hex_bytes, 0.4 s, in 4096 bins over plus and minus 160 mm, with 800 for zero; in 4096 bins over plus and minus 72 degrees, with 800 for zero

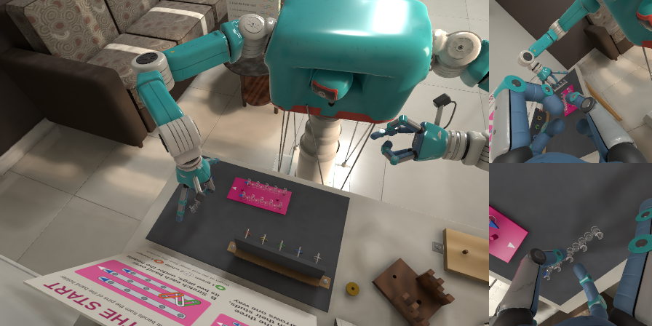R -156 614 372, 0 100 0, -91 0 42, 17, tips 0 -15 123, 96 0 109, 0 15 123, -96 0 108. L 267 467 406, -92 16 36, 36 -6 93, 6, tips 0 0 123, 19 0 91, 0 -19 91, -19 0 91. Base. Camera 649, -5 80 60, 100 6 0

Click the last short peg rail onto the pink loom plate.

8017FA873800800804DCE800800800800800800800800800800800800800800800800800800F40800800800800800800800800800800800800800800800
